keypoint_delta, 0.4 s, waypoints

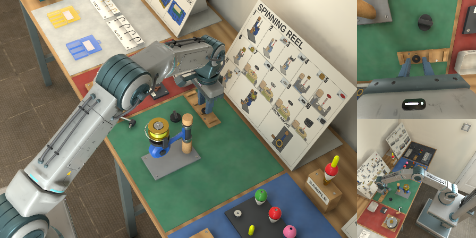R 82 1129 972, -1 100 0, -50 0 87, 31. Base. Camera 1168, 0 78 63, 100 0 0

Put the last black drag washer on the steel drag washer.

R501516500501500500501500500 B500500500
